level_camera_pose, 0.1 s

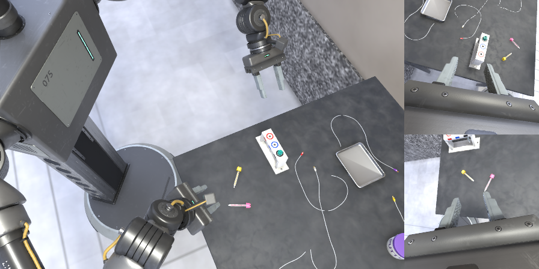R -30 800 212, 44 78 45, 59 13 -80, 45. L 163 785 530, 29 71 -64, -89 -5 -46, 53. Camera 969, -5 90 44, 100 6 0
R492700303544578545559513420045 L541696383529571436411495454053

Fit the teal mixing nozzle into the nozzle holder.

R501709305546584528538510408032 L543701367526579444411497454042
